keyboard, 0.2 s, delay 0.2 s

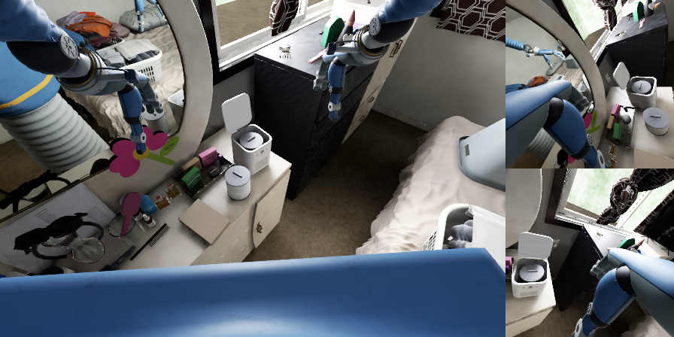R 264 431 674, 0 100 0, -6 0 100, 154, tips 26 -17 196, 37 167 199, 7 168 200, -22 168 194. L -320 419 511, 0 100 0, 6 0 -100, 154, tips 26 17 196, 37 -167 198, 7 -168 200, -22 -169 194. Camera 1698, 0 78 63, 100 0 0

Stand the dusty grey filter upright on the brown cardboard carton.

R> x13 index -6 0 -1 middle 1 -49 -13 ring 0 -41 -4
